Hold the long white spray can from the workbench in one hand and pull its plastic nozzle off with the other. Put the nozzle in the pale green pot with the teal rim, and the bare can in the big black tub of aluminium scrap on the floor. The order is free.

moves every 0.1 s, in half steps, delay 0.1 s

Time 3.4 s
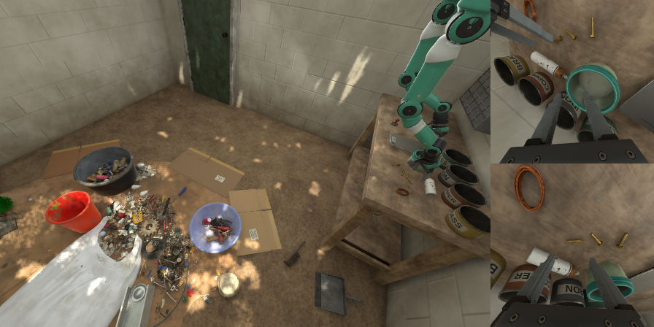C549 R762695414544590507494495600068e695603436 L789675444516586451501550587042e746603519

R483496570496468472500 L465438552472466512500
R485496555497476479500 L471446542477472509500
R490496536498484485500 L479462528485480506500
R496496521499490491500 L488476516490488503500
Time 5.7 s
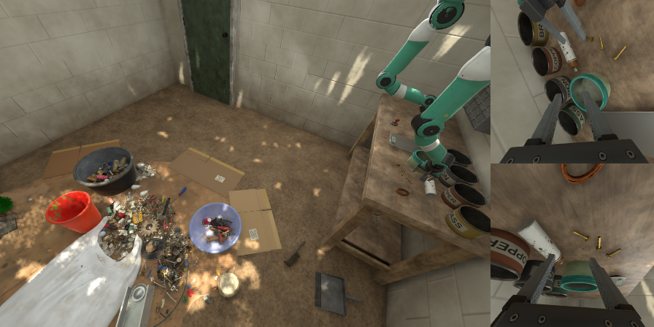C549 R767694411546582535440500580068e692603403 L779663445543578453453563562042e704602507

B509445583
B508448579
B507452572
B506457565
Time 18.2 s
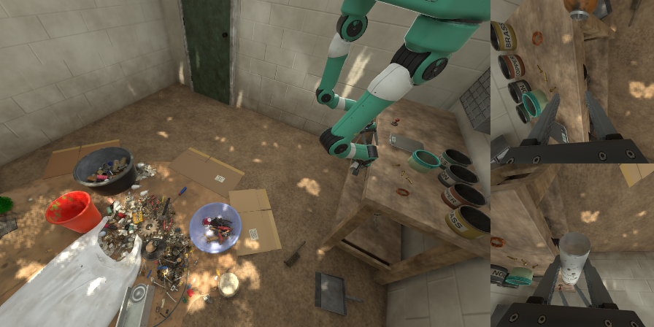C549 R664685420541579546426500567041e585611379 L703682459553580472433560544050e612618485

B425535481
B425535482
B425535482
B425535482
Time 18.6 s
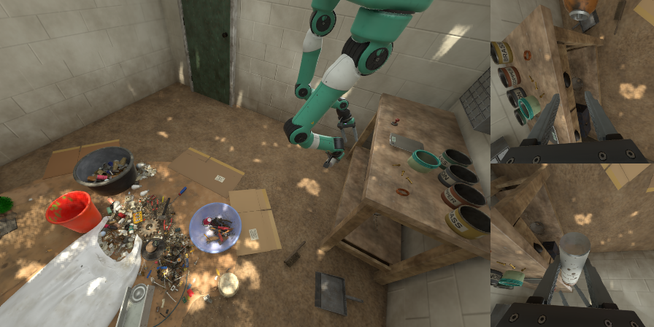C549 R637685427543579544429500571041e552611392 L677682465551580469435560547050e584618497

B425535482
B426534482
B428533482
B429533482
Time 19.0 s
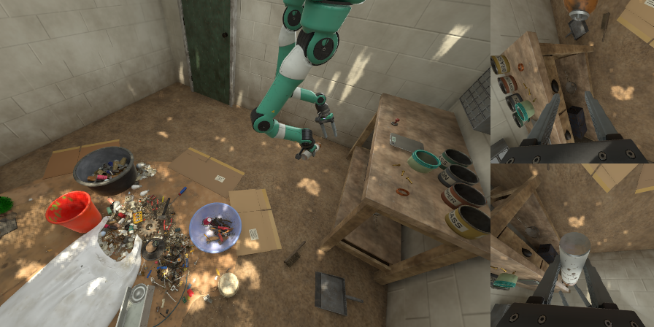C549 R606685438545579542433500574041e519611407 L647682474550580467437560550050e556618510

B430532483
B432532483
B434530484
B437529485
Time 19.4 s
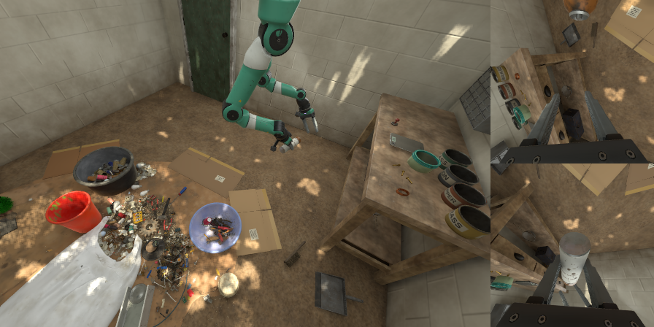C549 R577685450547579539436500577041e489611423 L620682483548580465440560553050e531618524

B439528485
B442527486
B445525486
B449523488
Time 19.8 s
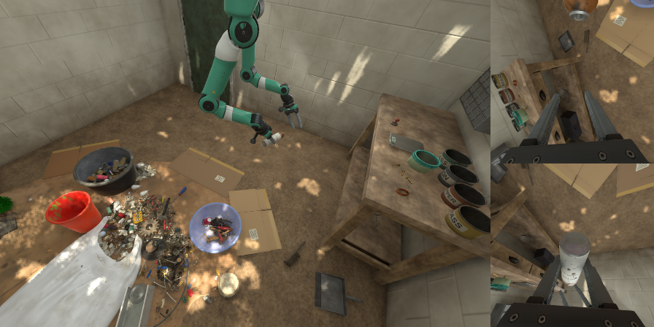C549 R549685462549579537440500580041e464611437 L594682493546580462442560556050e510618537

B453522488
B456520489
B460518490
B463516491
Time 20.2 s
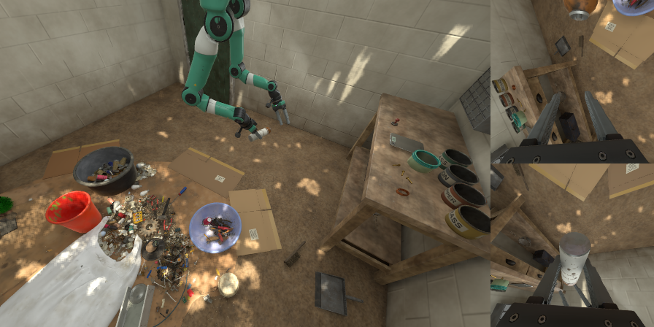C549 R530685472550579535443500582041e444611450 L576682502545580461444560558050e493618547

B468515492
B472513493
B477511495
B481508496
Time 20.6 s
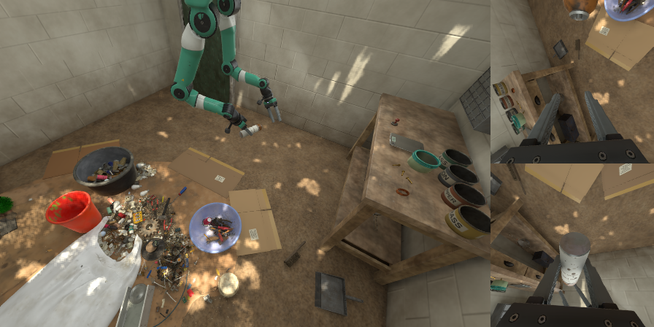C549 R517685479551579534445500583041e431611459 L564682507544580460446560559050e482618555

B485506497
B490504497
B495503498
B497501499
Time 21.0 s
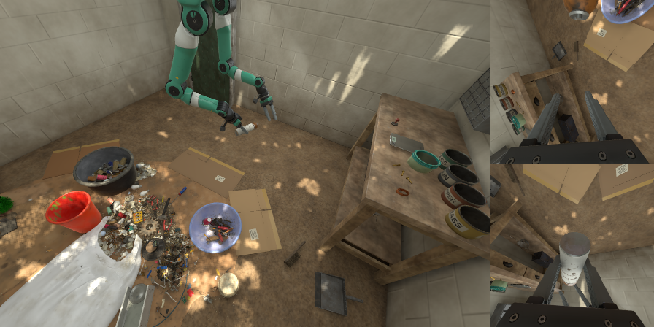C549 R511685482551579534446500584041e424611463 L558682510544580459446560559050e477618559

B495500499
B491500498
B485500497
B480500496
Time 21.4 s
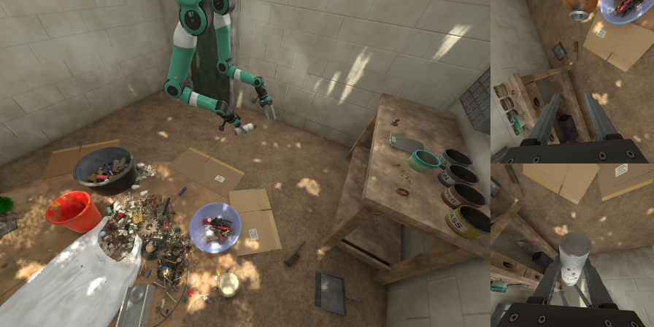C549 R509685482552579533446500584041e422611463 L556682510544580459446560560050e475618559

B474500494
B470500493
B465501492
B461501491
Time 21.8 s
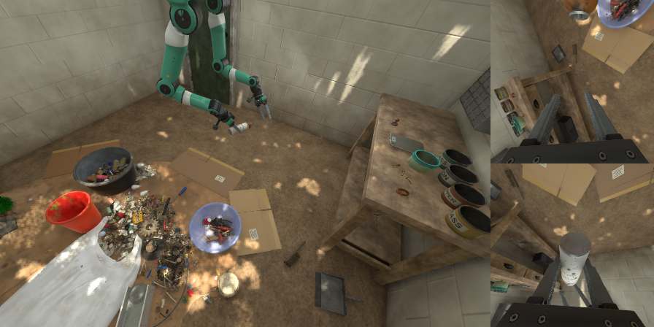C549 R502685483552579533447500585041e412611466 L549682511543580458447560560050e467618561

B456501490
B452500489
B448500488
B444500487
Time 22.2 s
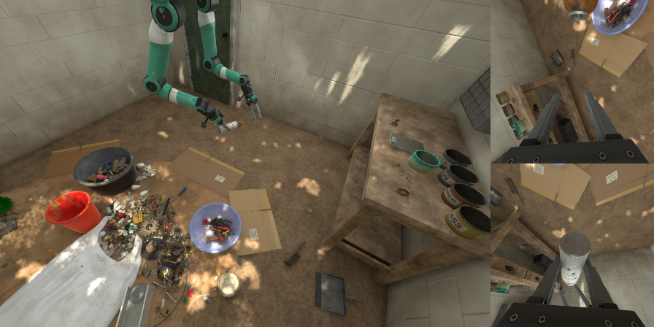C549 R483685486553579531449500586041e395611471 L531682512542580457449560562050e452618564

B440501486
B437501485
B434501484
B431501484
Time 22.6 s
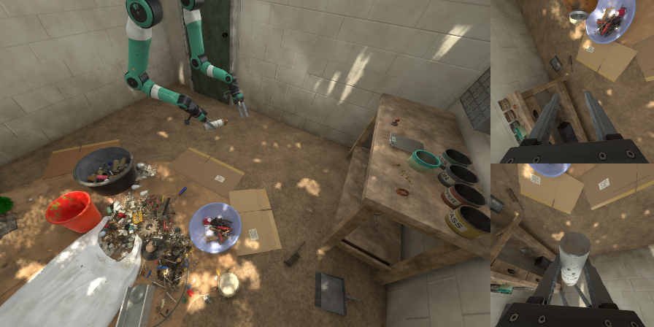C549 R462685489554579530452500588041e371611478 L511682514540580456451560564050e431618569

B427501484
B425501483
B423501482
B422502482
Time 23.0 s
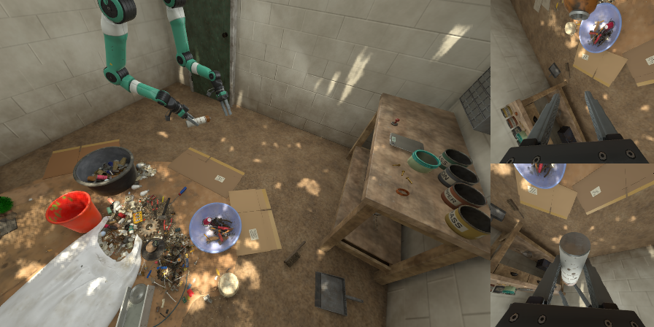C549 R430685496555579527457500590041e342611488 L480682518538580454454560566050e406618577

B420502482
B419502481
B418501481
B417501481
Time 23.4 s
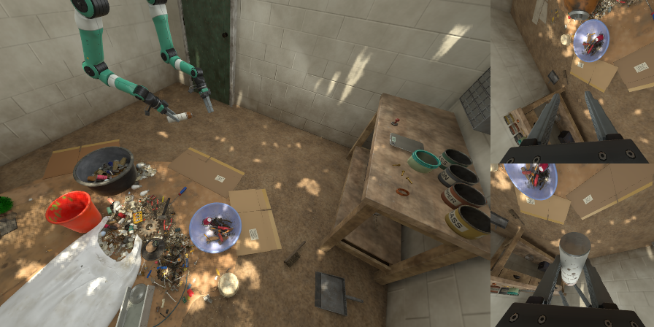C549 R403685503556579524461500592041e310611501 L454682523536580452457560568050e379618586

B417503481
B418507480
B419510481
B420511481
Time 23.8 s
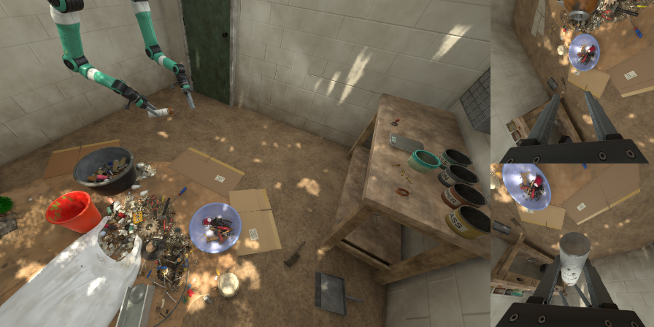C549 R366685515558579521466500594041e278611517 L419682532533580450461560570050e351618598

B420510482
B421509481
B423507482
B425506482
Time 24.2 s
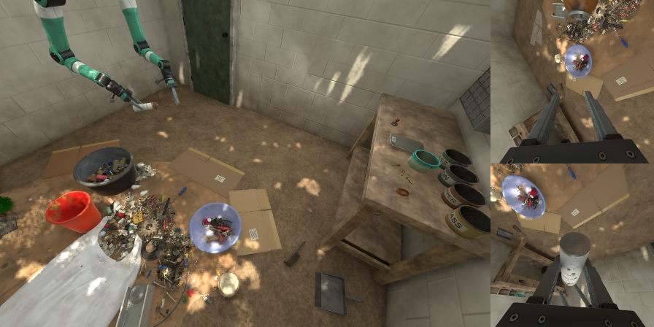C549 R337685530559579518471500596041e249611536 L390682544531580449465560572050e326618613

B427504483
B429504484
B432503485
B435502485
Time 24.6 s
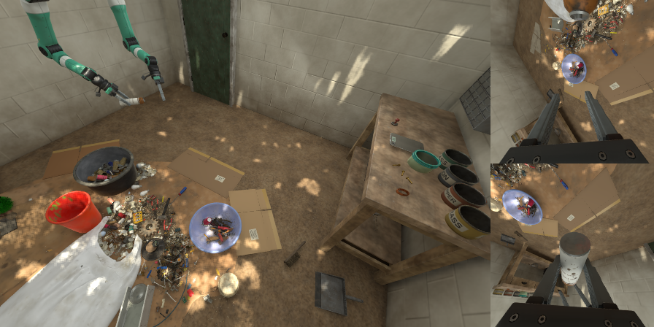C549 R310685543560579515476500597041e222611554 L364682555528580447468560574050e303618627

B438501485
B442501486
B446501488
B450500489
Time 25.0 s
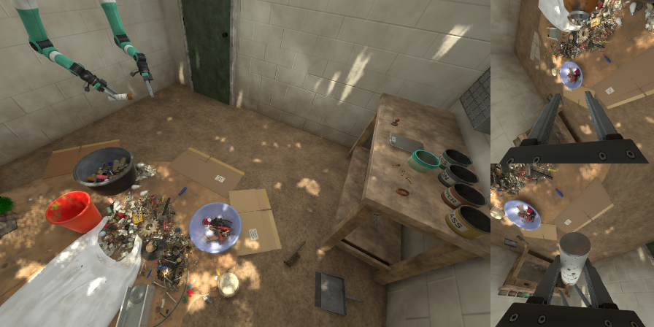C549 R290685554560579513479500598041e199611569 L344682563526580446471560575050e283618639

B454500489
B458500490
B463501491
B468500493
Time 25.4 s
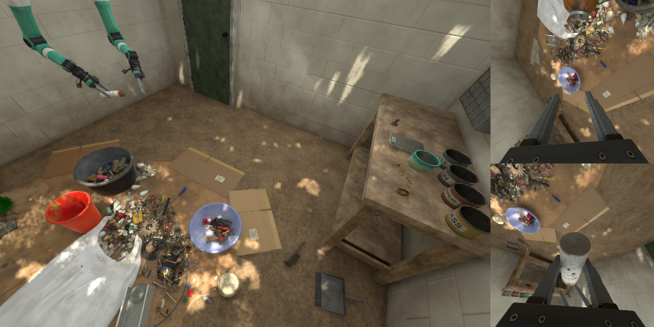C549 R272685563560579511483500598041e183611580 L326682571524580445474560576050e269618648

B473500494
B477500495
B482500496
B488500497
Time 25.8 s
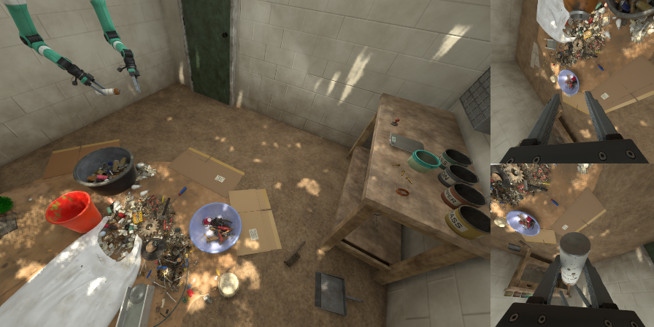C549 R261685569561579510484500599041e173611588 L315682576523580445475560576050e260618654

hold
hold
hold
hold
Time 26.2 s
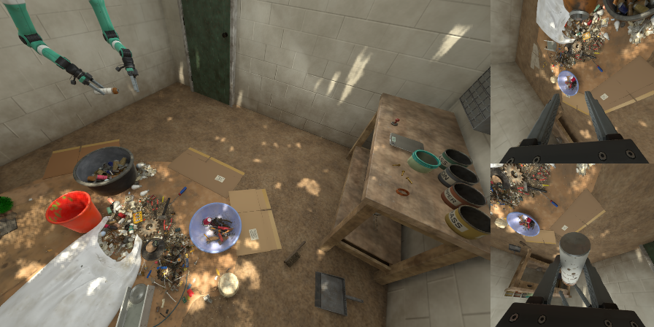C549 R257685572561579509485500599041e170611590 L311682578523580445476560576050e258618656

hold
hold
R500504500 L500504500
R500512500e500512500 L500512500e500512500
R500520500e500522500 L500520500e500522500
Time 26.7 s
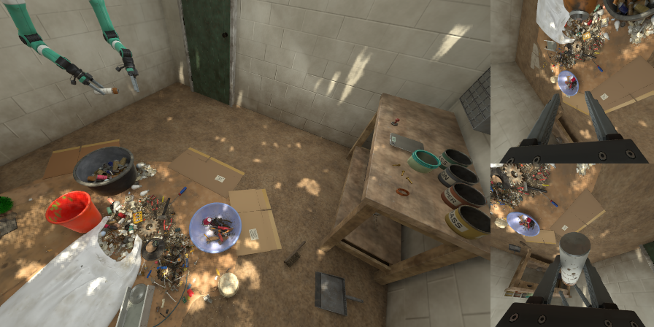C549 R257685572561579509485500599041e170611590 L312682578523580445476560576050e258618656

R500530500e498532501 L500530500e500534500
R500538500e498540501 L500538500e500542500
R500548500e500548500 L500548500e500548500
R500556500e500554500 L500556500e500554500
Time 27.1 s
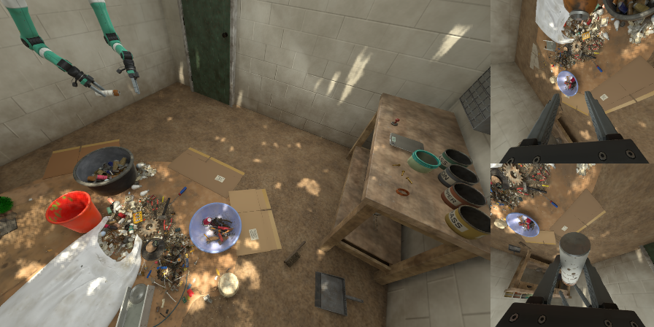C549 R257690572561579509485500599041e170614590 L311687578523580445476560576050e258622656

R500564500e502560499 L500564500e502558499
R500572500e503562498 L500572500e502560499
R500570500e503562498 L500570500e502560499
R500566500e502562499 L500568500e502560499
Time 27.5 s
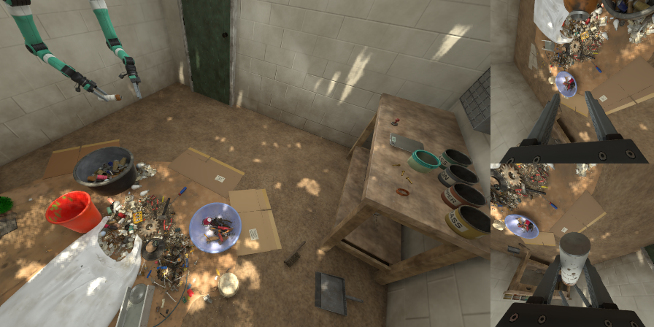C549 R257700572561579509485500599041e170623590 L311696578523580445476560576050e258630656

R500560500e500560500 L500562500e500560500
R500560500e500560500 L500560500e500560500
R500560500e500560500 L500558500e500560500
R500562500e500560500 L500560500e500560500
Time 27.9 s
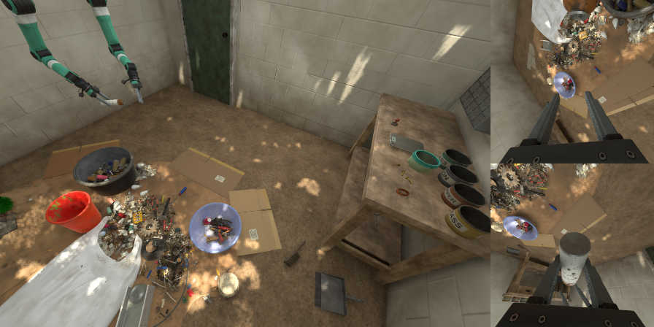C549 R257709572561579509485500599041e171632590 L311706578523580445476560576050e258639655

R500558500e500560500 L500558500e500560500
R500560500e500560500 L500560500e500560500
R500558500e500560500 L500558500e500560500
R500558500e498560501 L500558500e500560500
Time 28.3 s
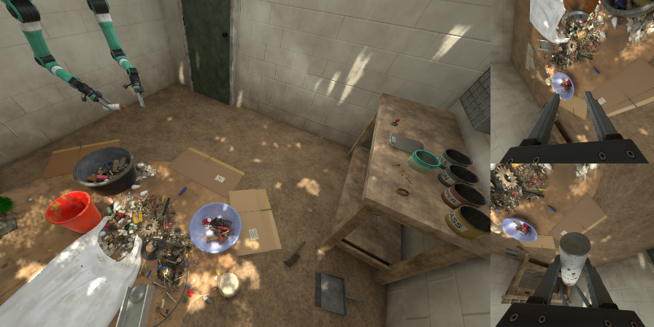C549 R257718572561579509485500599041e171641590 L311715578523580445476560576050e258648655

R500560500e500560500 L500560500e500560500
R500560500e500560500 L500560500e500560500
R500560500e500560500 L500560500e500560500
R500558500e500560500 L500558500e500560500
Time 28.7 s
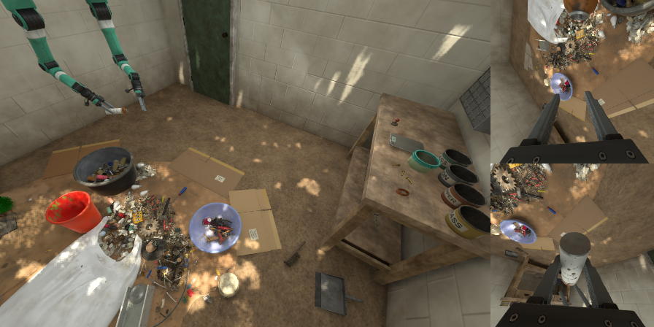C549 R257727572561579509485500599041e171650590 L311724578523580445476560576050e258657656

R500558500e498560501 L500558500e500560500
R500560500e500560500 L500562500e500560500
R500560500e500560500 L500562500e500560500
R500560500e500560500 L500560500e500560500
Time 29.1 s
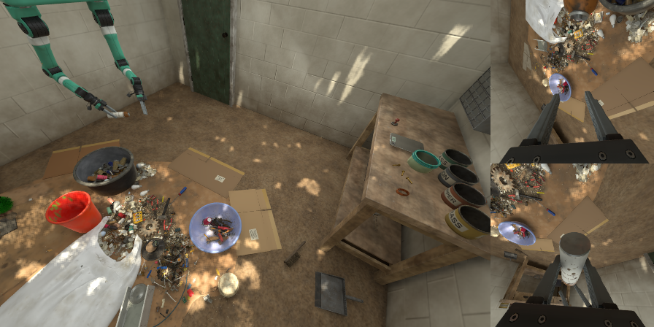C549 R257736572561579509485500599041e171659590 L311733578523580445476560576050e258666656

R500558500e500560500 L500558500e500560500
R500560500e500560500 L500560500e500560500
R500560500e500560500 L500560500e500560500
R500558500e500560500 L500560500e500560500
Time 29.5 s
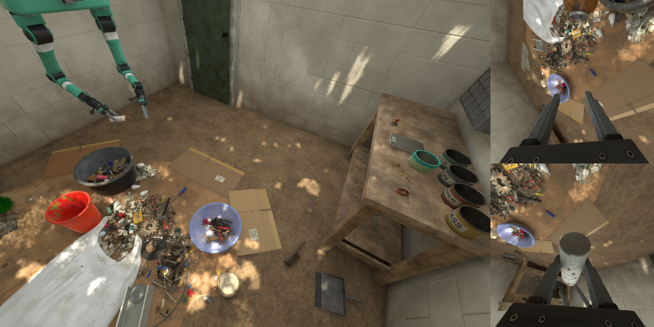C549 R257745572561579509485500599041e171668590 L311742578523580445476560576050e258675656

R500560500e500560500 L500560500e500560500
R500558500e498560501 L500558500e500560500
R500560500e500560500 L500560500e500560500
R500560500e500560500 L500560500e500560500
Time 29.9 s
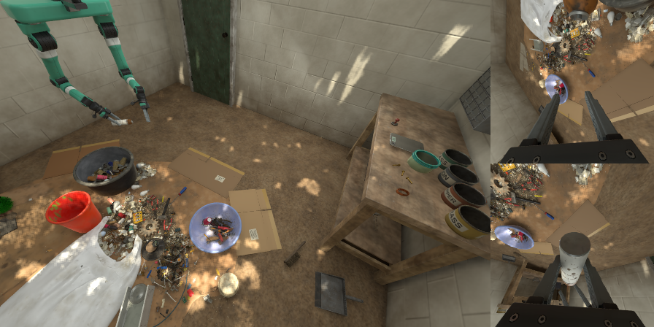C549 R257754572561579509485500599041e171677590 L311751578523580445476560576050e258684656

R500560500e500560500 L500560500e500560500
R500558500e500560500 L500558500e500560500
R500560500e500560500 L500560500e500560500
R500560500e500560500 L500560500e500560500
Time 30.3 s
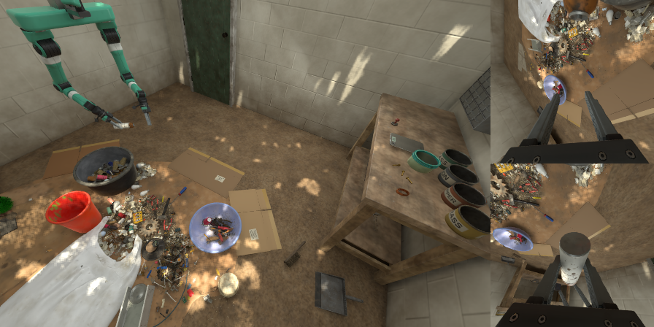C549 R257763572561579509485500599041e171686590 L311759578523580445476560576050e258693656

R500560500e500560500 L500560500e500560500
R500560500e500560500 L500560500e500560500
R500558500e500560500 L500558500e500560500
R500558500e500560500 L500558500e500560500
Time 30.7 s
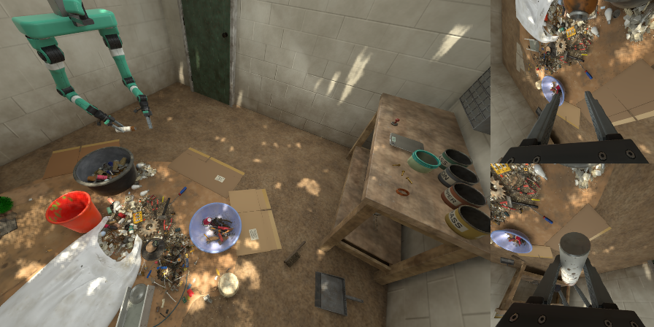C549 R257772572561579509485500599041e171695590 L311768578523580445476560576050e258702656

R500558500e498560501 L500558500e500560500
R500554500e498560501 L500554500e498560501
R500548500e495558503 L500548500e498560501
R500538500e497548502 L500540500e498550501
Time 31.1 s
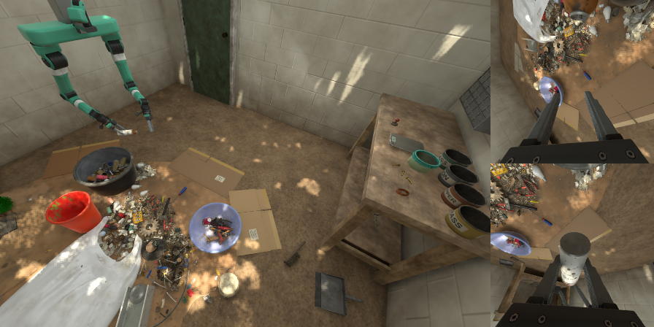C549 R257780572561579509485500599041e171704590 L311777578523580445476560576050e258711656

R500530500e497536502 L500530500e498538501
R500520500e498522501 L500520500e500524500
L500512500
hold
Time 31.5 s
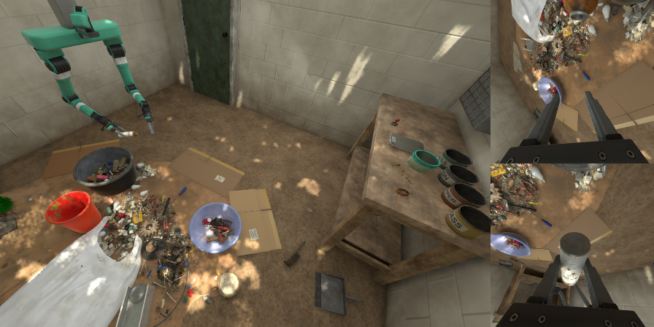C549 R257785572561579509485500599041e170710590 L311781578523580445476560576050e258718656

hold
hold
hold
R481518495499500505500
R462538490497500511500
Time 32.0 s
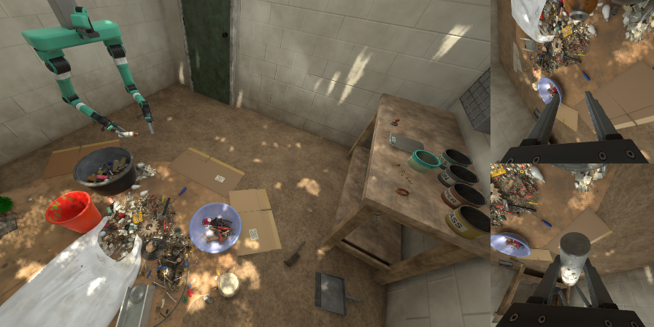C549 R257785572561579509485500599041e170711590 L311782578523580445476560576050e258718656

R430568483495500519500
R407590480495500524500
R390604478494502529500
R383612477492502530500
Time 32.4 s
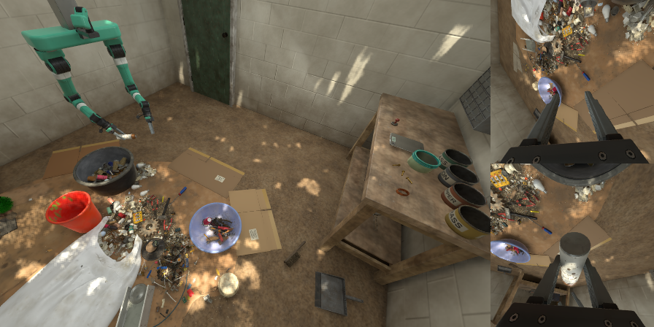C549 R251791570556582508485500599041e172710594 L311782578523580445476560576050e258718656

R380614477493502532500
R378612473491502533500
R378606473493500532500
R377600474496500533500
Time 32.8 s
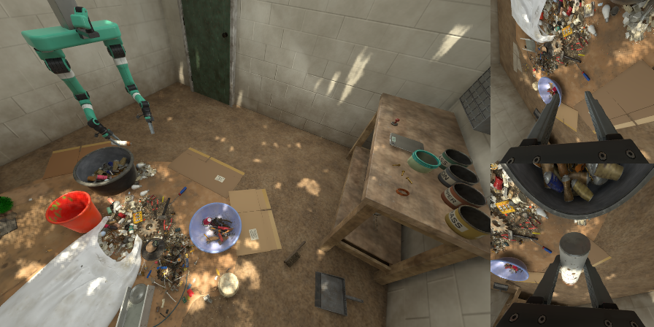C549 R233809566543590505486502599041e186712603 L311782578523580445476560576050e258718656

R372598475497500532500
R370596476499500531500
R369594477500498528500
R371588477502498527500
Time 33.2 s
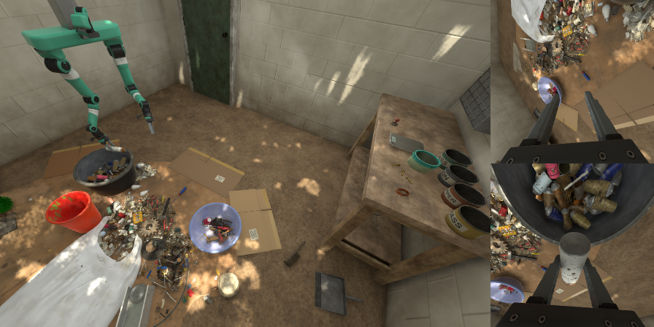C549 R215824562529596502486502599041e204715595 L312782578523580445476560576050e258718656

R381572481500498523500
R396552484500498521500
R425532490500498516500
R453516495
